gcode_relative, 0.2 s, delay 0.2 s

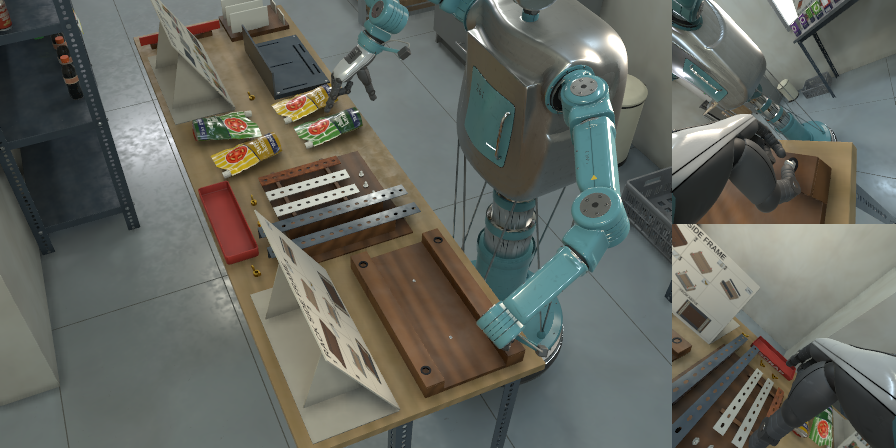R 465 -85 1168, 0 0 -100, 100 0 0, 72, tips 15 -12 123, 16 105 124, 6 44 74. L 344 497 897, -6 -6 -100, 66 74 -8, 6, tips 18 -32 106, 18 -62 108, 7 -43 73. Base. Camera 997 1253 2178, -24 -67 -70, -93 37 -3

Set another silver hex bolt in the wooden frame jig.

T2 G91 G1 X5.1 Y-42.5 Z11.3 A0.0 B0.1 C6.4 S6.9
